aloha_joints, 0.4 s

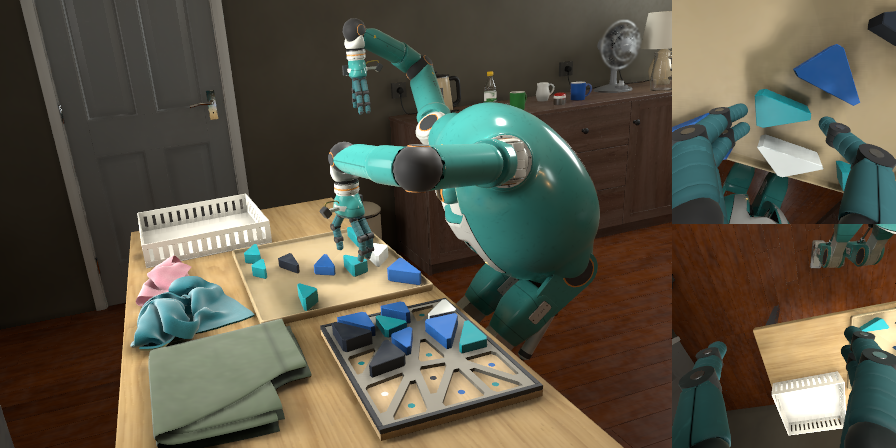R joints 84 131 -15 108 -44 115 119, 299 -400 1093, 0 0 -100, 0 100 0, 126, tips 0 -75 146, 12 74 147, -12 74 147. L joints 122 70 -80 120 -81 84 15, 449 143 822, 0 0 -100, 47 -88 0, 78, tips 0 48 146, 12 -48 146, -12 -47 146. Torso joints 319. Base. Camera 658 1480 1361, -12 -94 -33, -98 16 -9
[2.123, 1.218, -1.405, 2.095, -1.412, 1.468, 0.266, 0.62, 0.000, 0.048, 0.146, 0.012, -0.048, 0.146, -0.012, -0.047, 0.146, 1.459, 2.286, -0.254, 1.893, -0.775, 2.012, 2.084, 1.00, 0.000, -0.075, 0.146, 0.012, 0.074, 0.147, -0.012, 0.074, 0.147, 0.319, 0.000, 0.000, 0.000]

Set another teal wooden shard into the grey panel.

[2.117, 1.220, -1.407, 2.098, -1.418, 1.463, 0.265, 0.63, 0.000, 0.049, 0.146, 0.012, -0.048, 0.146, -0.012, -0.047, 0.146, 1.458, 2.286, -0.254, 1.893, -0.775, 2.012, 2.084, 1.00, 0.000, -0.075, 0.146, 0.012, 0.074, 0.147, -0.012, 0.074, 0.147, 0.319, 0.000, 0.000, 0.000]
